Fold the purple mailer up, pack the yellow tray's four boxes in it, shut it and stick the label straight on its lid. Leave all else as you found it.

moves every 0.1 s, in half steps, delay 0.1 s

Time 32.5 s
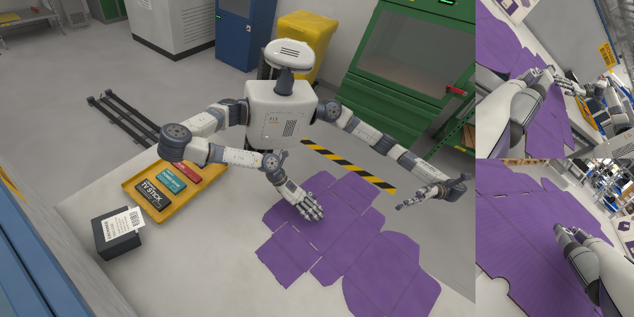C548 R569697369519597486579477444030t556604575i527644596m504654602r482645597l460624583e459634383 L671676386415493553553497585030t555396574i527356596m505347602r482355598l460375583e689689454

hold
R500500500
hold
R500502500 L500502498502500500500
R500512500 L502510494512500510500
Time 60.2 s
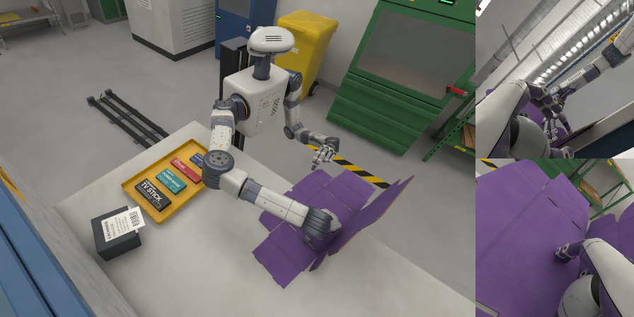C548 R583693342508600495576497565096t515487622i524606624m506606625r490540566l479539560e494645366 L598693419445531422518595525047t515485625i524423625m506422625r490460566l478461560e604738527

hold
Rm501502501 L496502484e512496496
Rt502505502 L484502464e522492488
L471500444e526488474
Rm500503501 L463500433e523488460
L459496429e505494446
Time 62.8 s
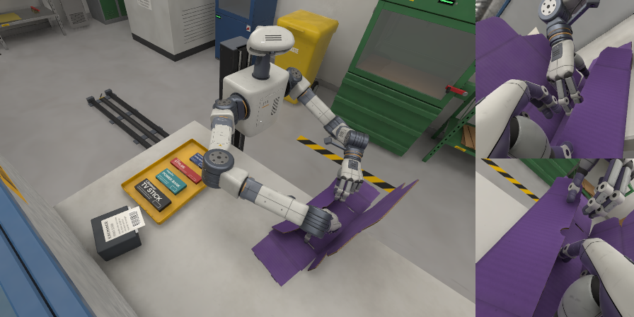C548 R583693342508600494576498565096t515487622i523606624m506609625r490540566l479539560e494645366 L605680371483587453528550582042t518480624i524423625m506422625r490460566l478461560e640692481

Rt503504501m505498501 Lt485504500
Rm505497501 L510528486t484505499
Rm505496501 Lt486506499
Ri501500500m505495502 Lt486507499
Rt502504501
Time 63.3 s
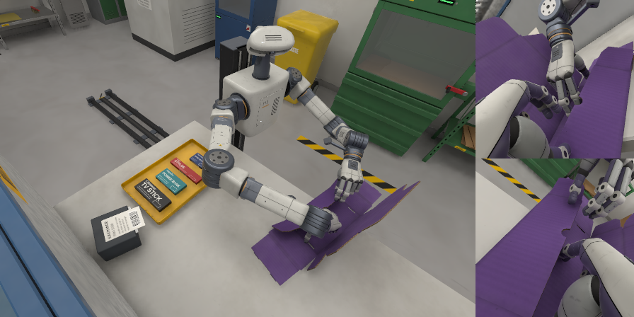C548 R583693343507600494576498565096t516488622i523606624m507610625r490540566l479539560e494645366 L605680371483586453528550582043t514480624i524423625m506422625r490460566l478461560e640692481

Rm504494502 Lt487508500
Rm504493502 Lt487509500
Rm503492502
Lt488510499
Rm503491502 Lt488511499
Lt488512499
Rm503490502
Lt489513499
Rm502490502
Rm502489502 Lt489514499
Rt501505500
Rt501505501m502489503 Lt490515499
Rm502488503
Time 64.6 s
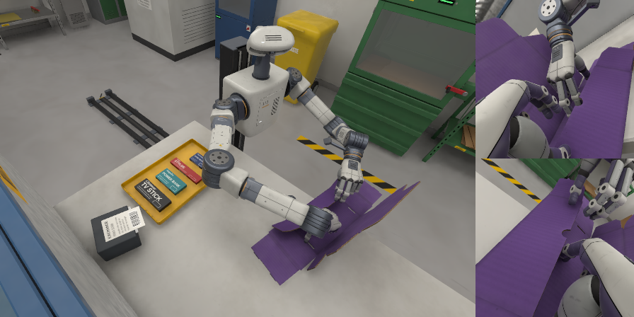C548 R583693343507600494576498565096t515487622i524606624m507609625r490540566l479539560e494645366 L604679371483586452528551582044t514481624i524423625m506422625r490460566l478461560e640692481

Rt501506502 Lt490516499
Rm502488503
Lt491517499
Rm502488502
Rt501506501m502487502 Lt491518499
Rt501505501
Lt491518499
Rt501506501 Lt491518499
Rm501486502
hold
Lt492518499
Rm502485503 Lt492517499
Lt492517500
Lt492515500
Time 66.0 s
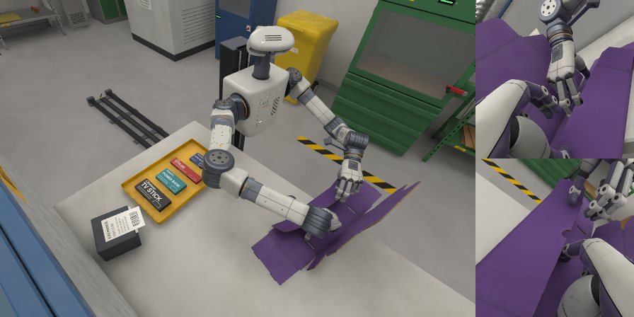C548 R583693343507600494576498565096t515488622i524606624m506608625r490540566l479539560e494645366 L605679371484586452528551581046t515483623i524423625m506422625r490460566l478461560e640692481

Lt493515500
Rm502484502
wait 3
Lt493515499
hold
Lt493515500
Rt500505501m501484502 Lt493514500
hold
Lt493513500
hold
Rm502484502
Lt494512500
hold
hold
Rm502483503 Lt494512501
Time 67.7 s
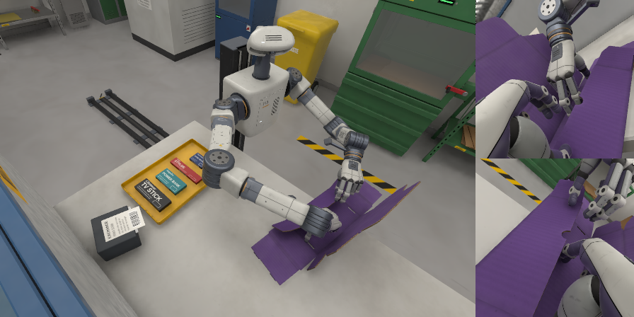C548 R583693343508600495576498565096t515488622i524606624m506607625r490540566l479539560e494645366 L605680371484586452528551582045t515482622i524423625m506422625r490460566l478461560e640692481

Lt494511501
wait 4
Rm502484502 Lt493512501
Lt493513501
hold
hold
L502514498496502502500t493514501
L494498510488502504500
L482480530476500508500
L469468552466500512500
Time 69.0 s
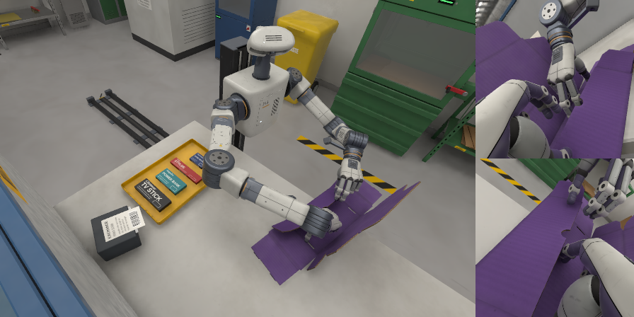C548 R583693343508600495576497565096t516488622i524606624m507606625r490540566l479539560e494645366 L604678372483584449528554580050t513488625i524423625m506422625r490460566l478461560e640693482

L455476567462504515500t499502499
L447494575462508515500t501498500
L459510573470510512500t504492500
Rm500484502 L483518568482510508500t505491500
L521518562492508506500
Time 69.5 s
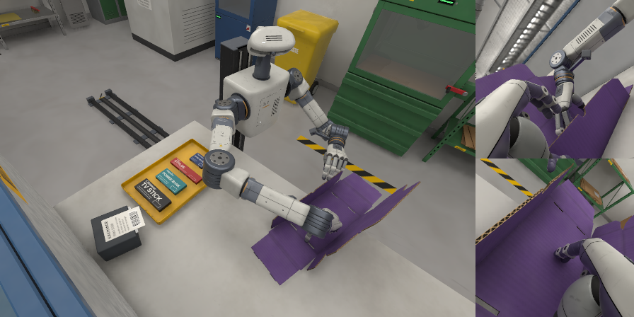C548 R583693343508600495576497565096t516488622i524606624m507606625r490540566l479539560e494645366 L594672387474565428523576560056t510493624i524423625m506422625r490460566l478461560e638710498

Rt499505501 L553512561t502496500
L571506559
Rt499505501 L573504557500500500500
L561504545
Rm500485502 L548504533
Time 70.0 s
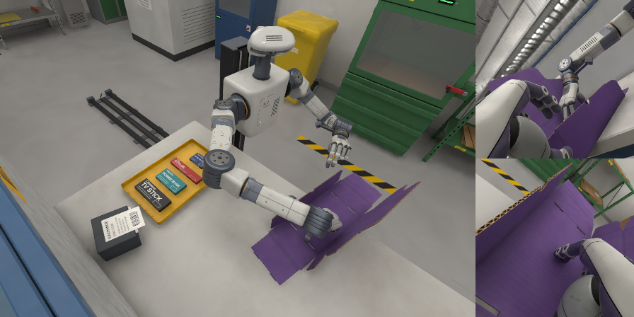C548 R583693343508600495576497565096t516488622i524606624m507606625r490540566l479539560e494645366 L606674406469559425523581554047t514484624i524423625m506422625r490460566l478461560e646708521

Rt498505501 L530504518
L512502504
hold
hold
hold
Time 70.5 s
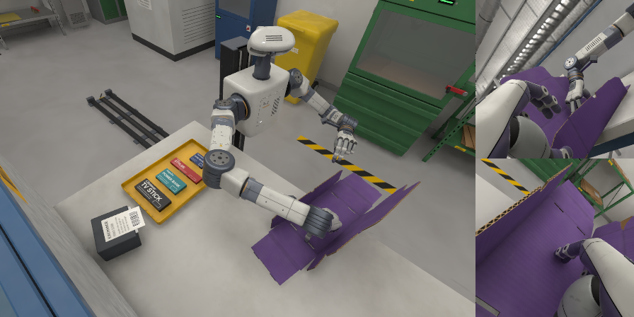C548 R583693343508600495576497565096t516488622i524606624m506606625r490540566l479539560e494645366 L612674412469559425523581554047t514484624i524423625m506422625r490460566l478461560e649705530

hold
hold
Rm500486502 L500506492
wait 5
L502504494
hold
hold
R496518492 L522502478514496504500t501510500i500490500m500490500
R494504492 L543500459530492508500t501522500i500478500m500478500
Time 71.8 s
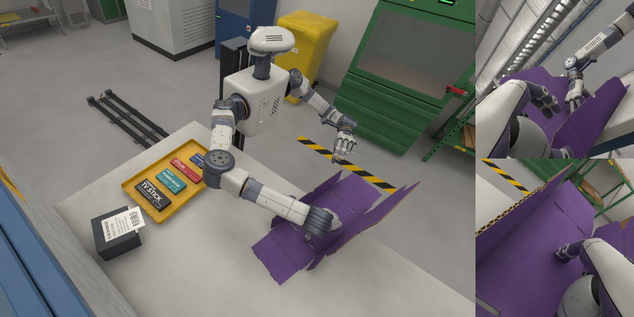C548 R583693343507600495576498565096t515488622i524606624m506606625r490540566l479539560e494645366 L612675411469560426523580555047t515484624i524423625m506422625r490460566l478461560e649705529

R494494496496502504500t499504501m501487502 L563500443544488511500t500526499i500474500m500473500
R492486502494504500500t500499501e482480504 L575498437552486513500t500519498
R490486510492506498500t501497501m501497500e474482504 L581502435554484513500
R492492516490508494500t501496500m500508499 L583510435554484513500i500498500
R492506516490508494500m500512498 L583524433556484513500
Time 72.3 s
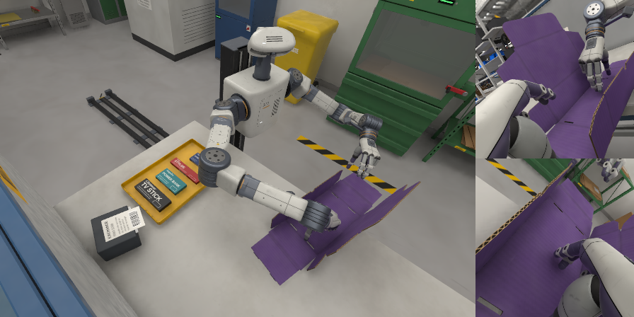C548 R581691344507599491578500563095t514489623i524606624m507594627r490540566l479539560e491642367 L631676397468582453507551586096t515512623i524395624m506394625r490460566l478461560e655692513

R492514512494506494500m499511499 L579532435554484511500
R494518508496504496500 L575538437550484511500
R498522502m500502500 L571542443546486509500
R500524500 L559538451540488507500
R500532500m500501500 L547532461530490506500
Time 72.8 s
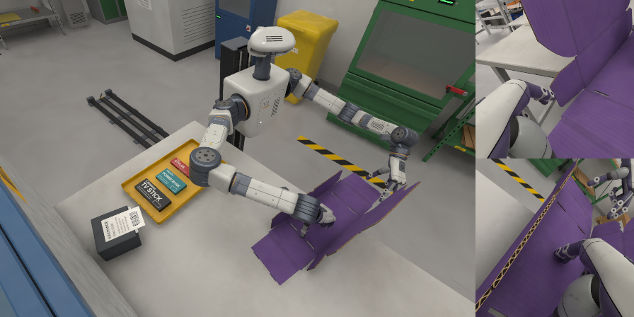C548 R580693346512598486580499560096t515488623i524606624m506605625r490540566l479539560e483643368 L650685382461591490491507599096t515512623i524396625m506393625r490460566l478461560e652674488

R500532500 L530522476518494502500
Rm501502500 L514514488508498500500
hold
Rt502501501m501503501 L502506496
hold
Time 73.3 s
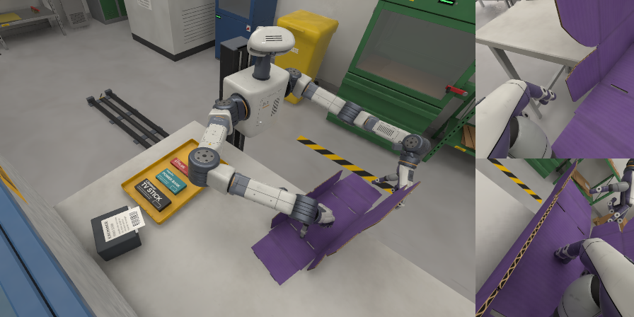C548 R580693346513598486580498559096t514487623i524606624m506605624r490540566l479539560e483645368 L655688379459591499488495599096t515512623i524396625m506393625r490460566l478461560e646665477

Rt503502501
Rm502504501
hold
Rt503502501 L496506492
Rm502505501 L478510480
Rt504502501 L460512473
L450514475
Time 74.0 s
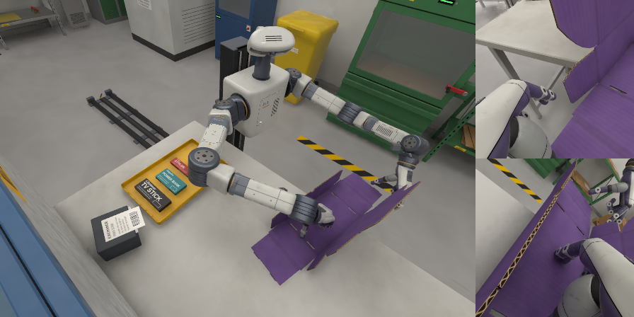C548 R580693346514598486580497559096t514487623i524606624m506605625r490540566l479539560e483645368 L653688378459591499487495599096t515512623i524396625m506393625r490460566l478461560e645666476

Rm502506500 L456512489
L468508510
Rt504502501 L478504526i500498499
Rm502506500 L480504532e525518540
Ri499500500 L476504528i500497499e520514536
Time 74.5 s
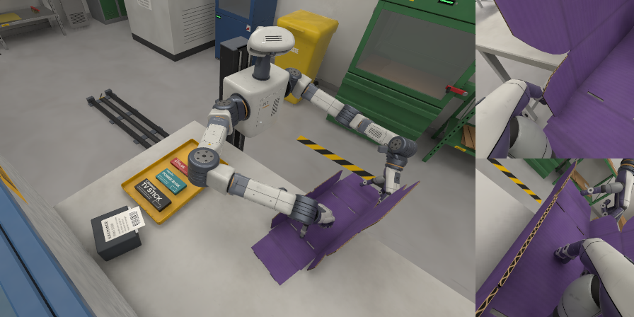C548 R580693346514598486580497559096t515487623i524606624m506605625r490540566l479539560e483645368 L642690378460591499487496599096t515512623i524396625m506393625r490460566l478461560e647671479

Rm502507500 L472504524
L468502518i501496498
L460504515i501498499
Rt503503501 L452502505
L450502491
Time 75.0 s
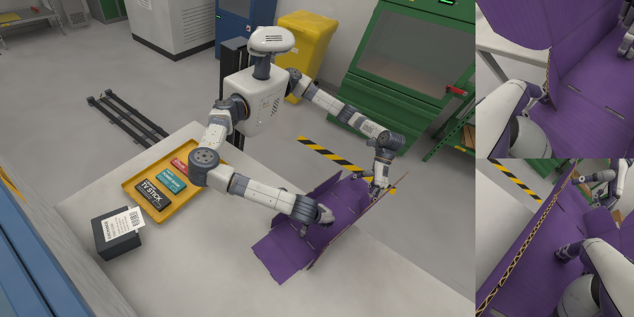C548 R580693346514598486580497559096t515487623i523606624m506605625r490540566l479539560e483645368 L633690385460591499487496599096t515512623i523394624m506393625r490460566l478461560e650675486

Rm502508500 L452502479500498500500
Rt504503501 L466500476500494500500i502498499
Ri501500500m502508499 L488496484498488500500i502497499
L514498506496478500500
L532500524494470498500i502495498
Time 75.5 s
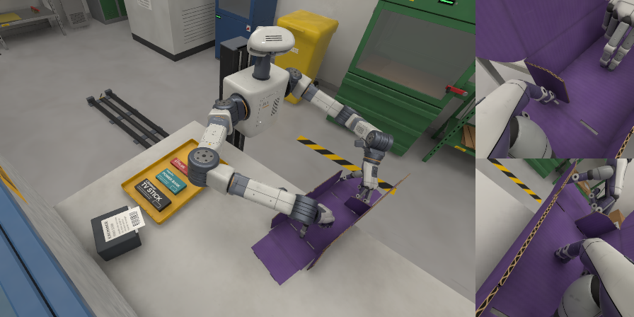C548 R580693346514598486581497559096t515488623i523606624m506606626r490540566l479539560e483644368 L623689382460592497484496599096t515512623i523396625m506393625r490460566l478461560e649676483

Ri500499500 L538502529494468498500
Rm501504500 L536500530494466498500i500498499e525504550
L536502530494466498500i499499500e523502548
R500530498m501503500 L536502530494466498500i499499500
Rt504504502i501501500m501502501 L534504528496468498500
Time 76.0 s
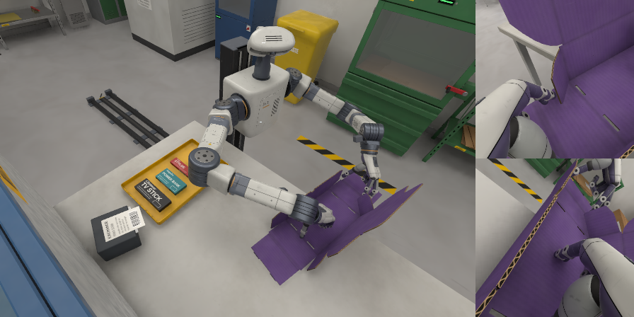C548 R580693346513598486580498559096t515487622i523605625m506610625r490540566l479539560e483644368 L632688389466592479454503589096t515512623i524395624m506393625r490460566l478461560e655678496

Rt504505502m501501501 L524504528496468498500
Rm501500501 L508506524498468498500
Ri501501500m501499501 L498508522500468500500
L490510520500470500500
Rm501497501 L488510522502470500500
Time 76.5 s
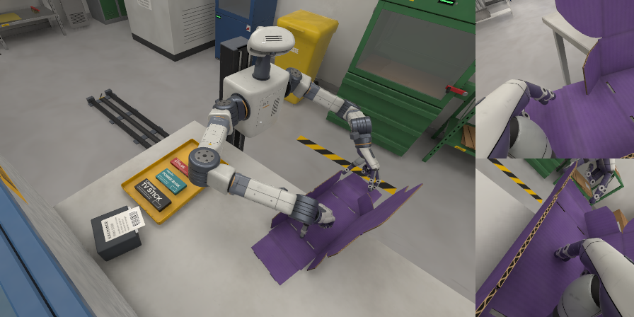C548 R580693346513598486580498559096t515487623i523606624m506610625r490540566l479539560e483645368 L636688397475591467430507571096t515512623i524395625m506393625r490460566l478461560e657680503

Ri501500500 L486510522502470500500
Rt504505502m501496501 L488508516502474500500
Rm501495501 L494506506
Ri502500500
Rm501494501 L504504498500500500500
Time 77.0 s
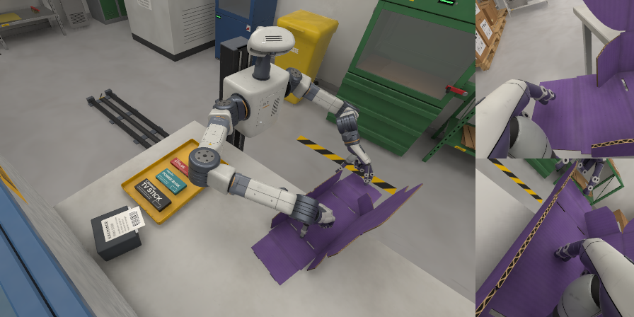C548 R581693346513598486580498559096t515487623i523606624m507610625r490540566l479539560e483645368 L633690402484591462415507553096t515512623i524395625m506393625r490460566l478461560e656681502

Rm501493501
hold
Rt504506502m500492501
Rm500492502
hold
Rm500492502 L502504498
hold
Rm500491502
Rt503507502
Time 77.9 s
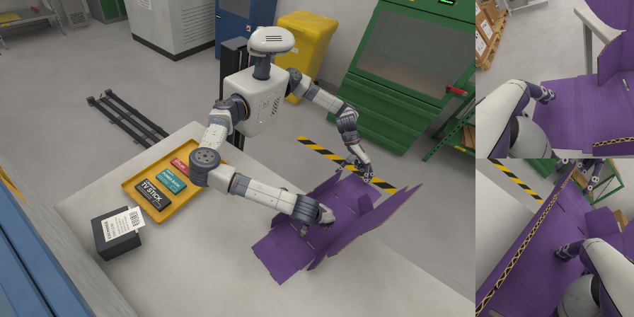C548 R581693346513598486580498560096t515487623i524606624m507608625r490540566l479539560e483644368 L634690403484591462415507553096t515512623i524395625m506393625r490460566l478461560e656682502

hold
Rm500490502 L494504492502496502500
L478504486502488502500
L466504476500484500500
Rt503508503 L466504466500486498500e479492448
Rm500489503 L481504460502490500500
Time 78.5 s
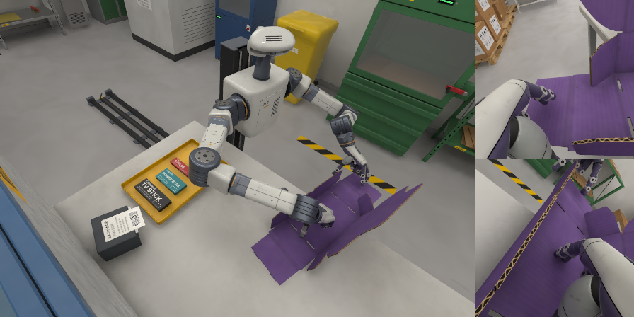C548 R581693346513598486580498560096t515487623i524606624m506608625r490540566l479539560e483645368 L628690400486591460411507546096t515512623i524395625m506393625r490460566l478461560e654682497

L505502460
L524504464
Rt504508502 L528502464
Rm500488502 L523502460
L517502458
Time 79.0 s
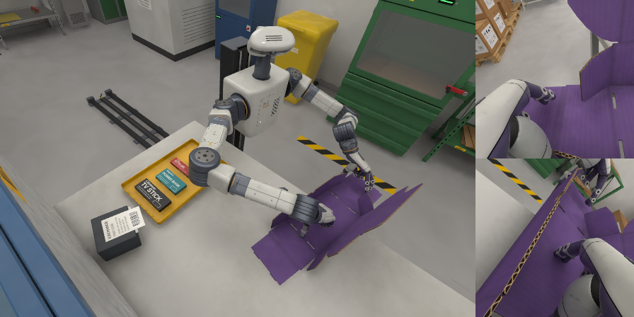C548 R581693346513598486580498560096t515487623i524606624m506607625r490540566l479539560e483644368 L631690390487591461410506543096t515513623i524395625m506393625r490460566l478461560e651680489

L513502456500504500500
Rt504509503i501499500 L503498452502508498500t501498501
L495494456504512496500
Ri500499500 L488492468510516492500t502497501
Ri500498500 L486494480516518490500t503497501
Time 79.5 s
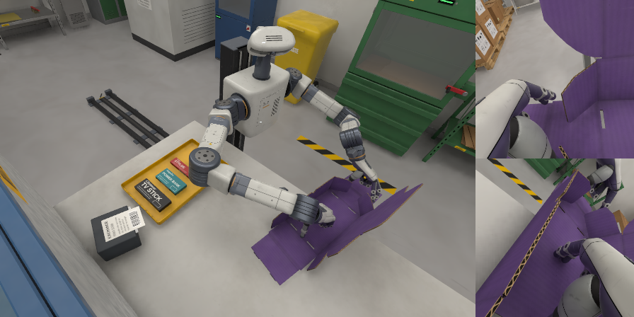C548 R581693347513598486580498560096t515487623i524606624m506607625r490540566l479539560e483644368 L632689380487592464414507550096t513513622i524395625m506393625r490460566l478461560e647677482

Ri500496501 L486494486520520490500e494464478
Ri500494502m501488502 L484492486520522490500
Ri500493502 L484492484518522490500t503500500
Rt503509503i499491503 L484494484518522488500
Ri499490503m501489502 L484494486518520488500
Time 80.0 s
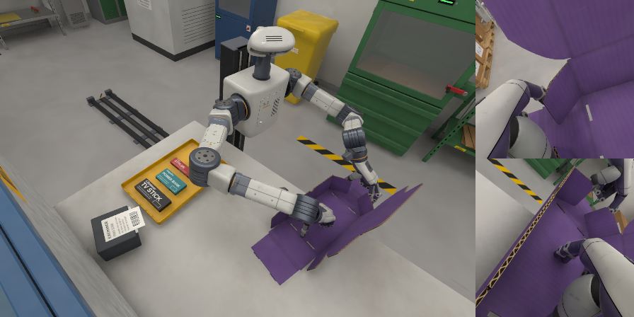C548 R581693347513598486580498560096t515487623i524605624m506606625r490540566l479539560e483645368 L627686378491598482426505567096t515511623i524395625m506393625r490460566l478461560e645669476

Ri499489503 L484494486520520488500
L482494484520522490500t501501499
Ri499489503 L478496480516518492500
Ri499488503 L468498470510510494500i500498499
Rm502491502 L457502463506504496500t502499500
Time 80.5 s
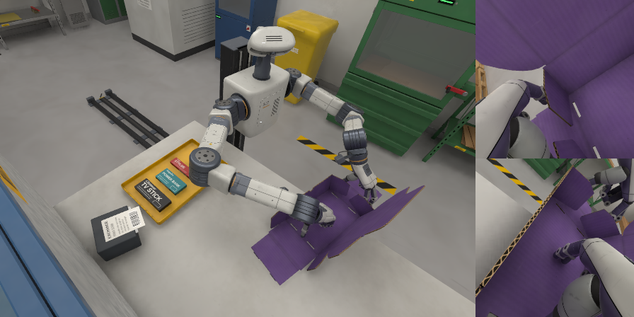C548 R581693347513598486580497560096t515488623i524604625m506605626r490540566l479539560e483645368 L623684376498600497438501579096t516511623i523395625m506393625r490460566l478461560e640662470

L453504461502502498500t502497501e461482463
L451504461t503497501i503496499e468472470
Rm502492501 L455502461e470468472
Re506500498 L466504468i503494498e474472480
Ri499490502m502493501 L484504480
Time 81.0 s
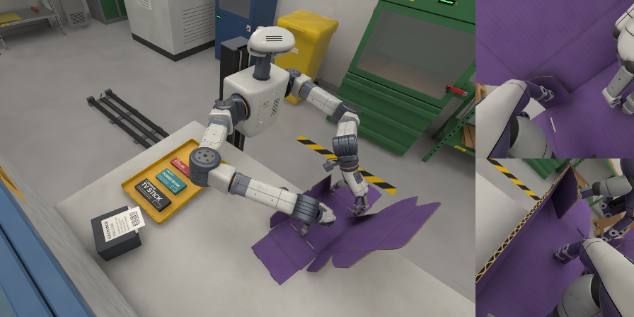C548 R581693347513598486580497560096t515489623i524602625m506605626r490540566l479539560e483645368 L612684368500600500440500580096t516507623i523396625m506393625r490460566l478461560e631657461

Rt503507502
Rt503507502 Li501498499
Rm502494501 Lt500501499
Ri499489502
Rt503506502 Li500498499
Rm502495501 Lt500501500
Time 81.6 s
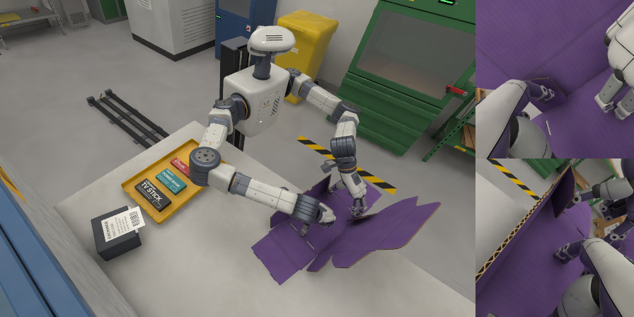C548 R581693347513598486580498560096t515489623i523603625m506605626r490540566l479539560e483644368 L610684366500600499440501580096t517507623i525394624m506393625r490460566l478461560e629655460

Li499497499
Rt502506502
Rm502496500 Lt500501500
Li500497499
Rm502497500 Lt499501500
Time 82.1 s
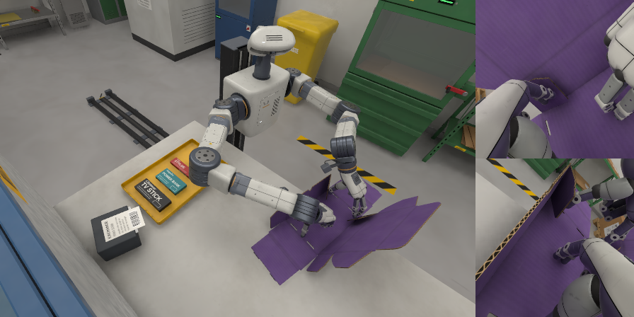C548 R581693347513598486580497560096t515488623i523603625m506605626r490540566l479539560e483644368 L610684366500600499440501580096t517507623i524393624m506393625r490460566l478461560e629655460

hold
Rt503505502 Li500499500
Rm501498501
Ri500488503m501499501 Li499500500
Li500501500
Rm501500501
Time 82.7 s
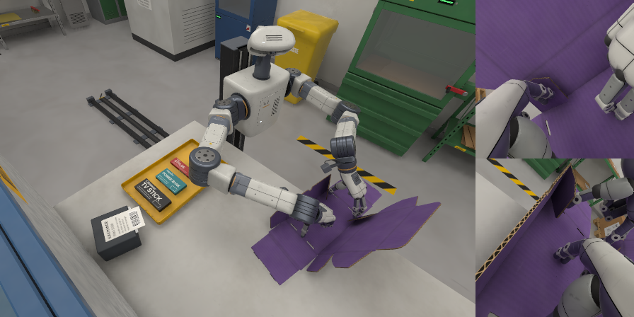C548 R581693347513598486580497560096t515489623i523603625m507604625r490540566l479539560e483644368 L610684366500600499440501580096t516507623i524392624m506393625r490460566l478461560e629655460

Rt503504501
hold
Rm500501500
hold
Rt503504501 L510504504e512494510
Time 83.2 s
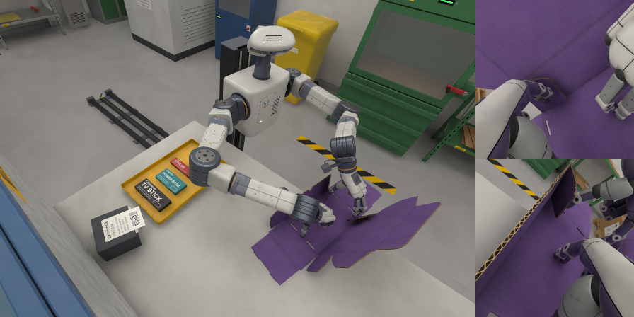C548 R581693347513598486580498560096t515488623i523603625m507605625r490540566l479539560e483644368 L610684366500600499440501580096t516507623i524394624m506393625r490460566l478461560e629655460

L530504520e534480528
Rt503503501m500502500 L553504537e551486541
Rm499502500 L569504551e563498557
Ri501488502 L571506551500502506500t500502500i500501500
L560504531494506514500t500504500i500500501
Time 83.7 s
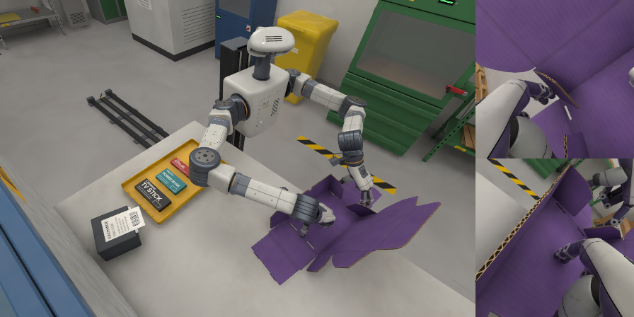C548 R581693347513598486580498560096t515489623i523603625m506605625r490540566l479539560e483645368 L621684376500600499440501580096t515508623i524394624m506393625r490460566l478461560e639653468

Ri501488503 L544508509490508522500t500504500
Rt504503501 L532508492486510526500
Ri502488503 L526508484484510530500
L524510482484510530500
L524508482484510528500
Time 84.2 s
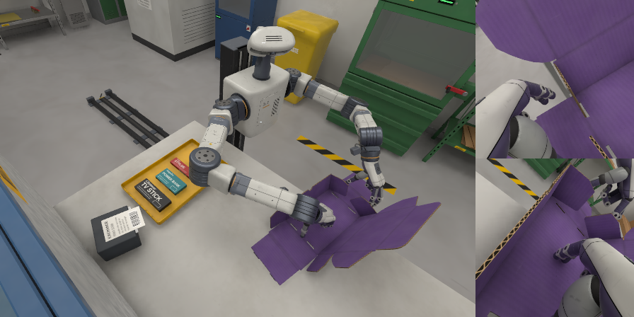C548 R581693347513598486580498560096t515488623i523603625m506607625r490540566l479539560e483644368 L629685378481598490446498584096t515512623i524394624m506393625r490460566l478461560e649660480

Rt504504501 L524508482484510530500
Rt504505501 L524508482484510530500
L524510482484510528500
L522512482484510528500
L522512480484510528500
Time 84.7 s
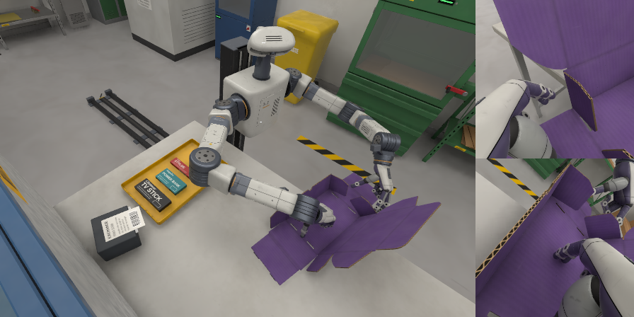C548 R581693347513598486580498560096t515489623i524603625m506607625r490540566l479539560e483644368 L635685373452585479456498590096t515512623i524394624m506393625r490460566l478461560e650670484

Rt503504501 L516510476484510528500
Rt503503500 L500508470486508524500
L482508468492504516500
L462506465496502508500
Rt506503500 L458504477e492498488
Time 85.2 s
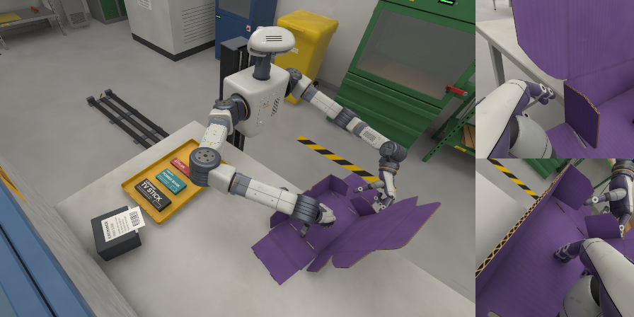C548 R581693347513598486580498560096t515489622i524604625m506607625r490540566l479539560e483644368 L634686367434571474463500593096t515512623i524394624m506393625r490460566l478461560e647677481

Rt505503501m500499500 L466504498e502506504
Rt504504501 L478504516e508516518
Rt503504501 L480506522
L484504518
Li500502501
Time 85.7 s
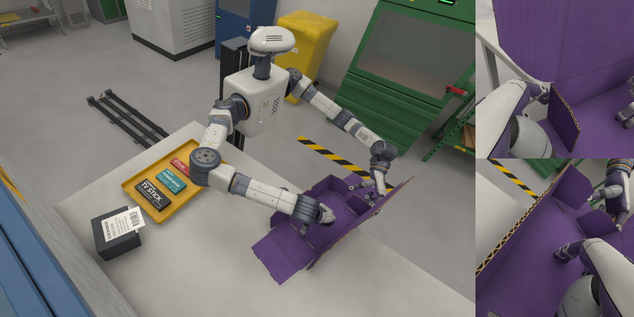C548 R581693347513598486580498560096t515488622i524603625m506606625r490540566l479539560e483644368 L625686369434571473463501593096t515512623i524393624m506393625r490460566l478461560e647680482

hold
L500504496
Li500504501
L500504496
hold
Li500503501
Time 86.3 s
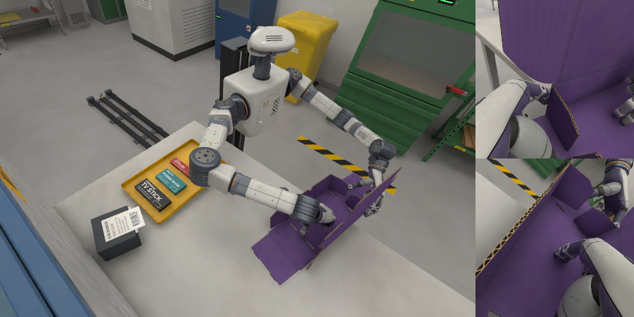C548 R581693347513598486580498560096t515488622i524604625m506606625r490540566l479539560e483644368 L625686370434571473463501593096t515512623i524394624m506393625r490460566l478461560e647680484

L504504492
L506504490
L508502488
L510502488i500502500
L516504492i500499500
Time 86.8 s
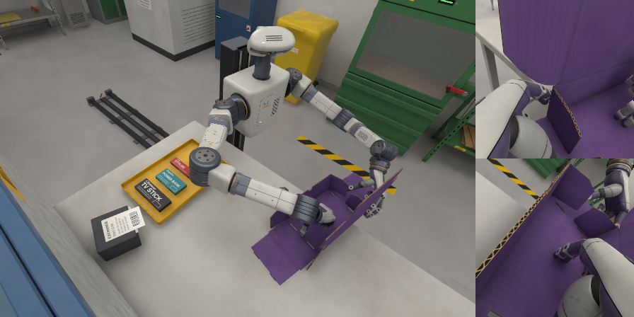C548 R581693347513598486580498559096t515488622i524604625m506606625r490540566l479539560e483644368 L626686369434571474463500593096t515512623i524397625m506393625r490460566l478461560e647680483

L524504502i500497500
L536504518502496500500
L540502533502492500500
L519502540502482498500
L489500538504474496500
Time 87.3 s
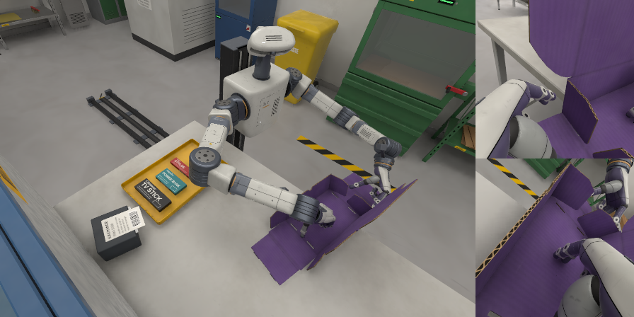C548 R581693347513598486580498559096t515488622i524604625m506606625r490540566l479539560e483644368 L633686374436571471459500591096t515512623i523396625m506393625r490460566l478461560e649680486

L470500536504470496500
Ri501488503 L468500536504468498500
L468500536504466498500
L468498536504468498500e510496522
L468498536504468496500
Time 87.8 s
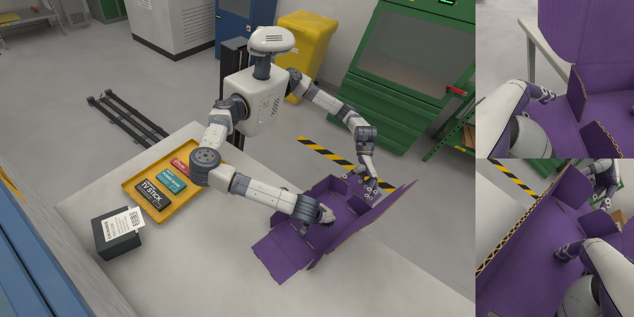C548 R581693347513598486580498559096t515488622i524604625m506606625r490540566l479539560e483644368 L626685384449574456434500575096t515512623i523396625m506393625r490460566l478461560e654682498

L468498534504468496500
Rm501500500 L464500524504470498500
L458500511504476498500
L454502487504484500500
L458502465502494500500
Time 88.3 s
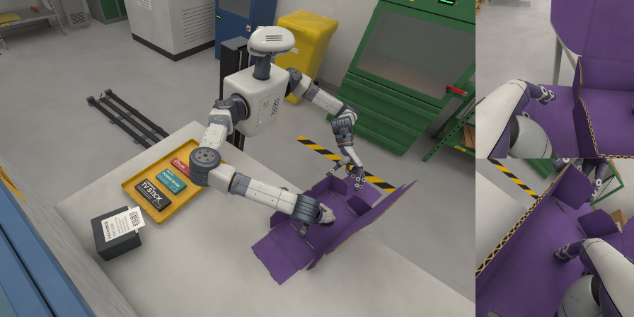C548 R581693347513598486580498559096t515488622i524604625m506606625r490540566l479539560e483644368 L618684392463576446418501557096t515512623i523396625m506393625r490460566l478461560e654681497

L481504456e483490460
L505504460
L522504466
L524502468
L516504478
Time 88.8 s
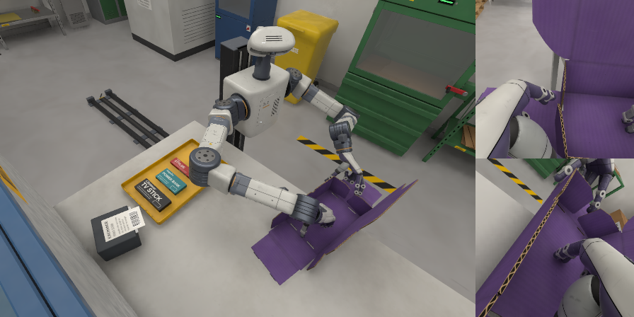C548 R581693347513598486580498559096t515489622i524604625m506606625r490540566l479539560e483644368 L615684382465576446416500555096t515513623i523396625m506393625r490460566l478461560e650680488

Rm500500501 Lt500499500
hold
hold
Lt500497501
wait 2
Lt501497501
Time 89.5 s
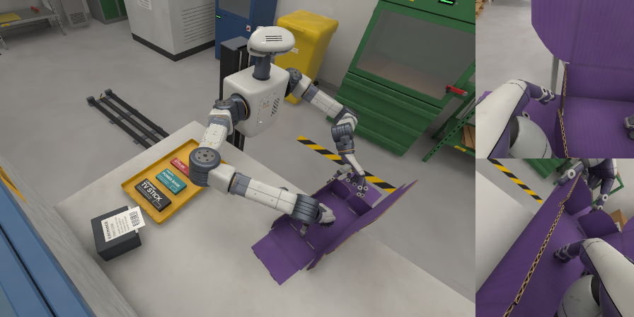C548 R581693347513598486580498559096t515488622i524603625m506606625r490540566l479539560e483644368 L616684381465576446416501555096t515513623i523396625m506393625r490460566l478461560e650680488

hold
Lt501497501
L500504498t500493502i500509500m500510500
L494504506t500494502i500512501m500512500
L500504516i500511500m500512500
Ri500488503 L520504528i500510500m500512500
L544502535498506498500t500501500i500510500m500512500
Rm499500500 L561504541490518492500t500501500i500511500m500512500e535504586
